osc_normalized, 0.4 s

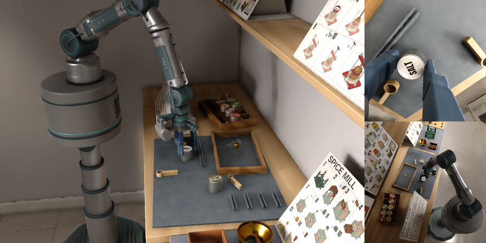R 431 -330 54, 0 1 -100, -89 -45 0, 50. Base. Camera 321 -1683 847, 8 90 -43, 99 -10 -4

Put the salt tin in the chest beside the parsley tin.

[0.157, 0.172, 0.369, -0.001, -0.001, 0.056, 0.11, 0.000, 0.000, 0.000]
